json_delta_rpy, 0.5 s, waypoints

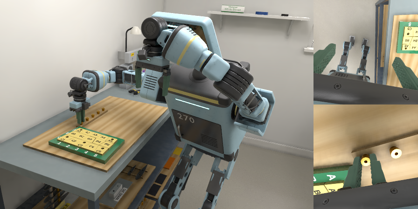R 336 -574 887, 0 0 -100, -98 -20 0, 17. L 431 -35 1225, 1 0 -100, 0 -100 0, 110. Base. Camera 1132 492 1513, -76 -54 -37, -60 80 6

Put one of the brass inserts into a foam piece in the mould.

{"right": {"position": {"x": 14.9, "y": 19.4, "z": 42.7}, "grip": 0.11}, "base": {"forward": 0.0, "left": 0.2, "turn_left": 0.0}}
